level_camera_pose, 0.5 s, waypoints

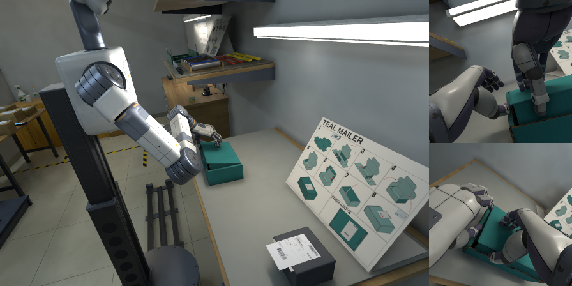R -92 523 1015, 3 100 9, 98 -5 19, 70, tips 15 7 124, 21 88 125, 4 96 125, -12 92 122, -28 85 109. L -78 520 1078, 75 62 -23, -66 71 -26, 40, tips 16 -19 124, 21 -75 125, 4 -75 125, -12 -76 121, -28 -77 109. Base. Camera 1540, -5 45 89, 99 11 0
R477631504503600509598495519070t500500500i500500500m500500500r500500500l500500500 L480630519575562477434571474040t500500500i500500500m500500500r500500500l500500500 B500500500

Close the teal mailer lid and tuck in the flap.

R475634503485599505597514519074t500495500i500503500m500494500l500508499 L479621528575562477434571475046t498504501
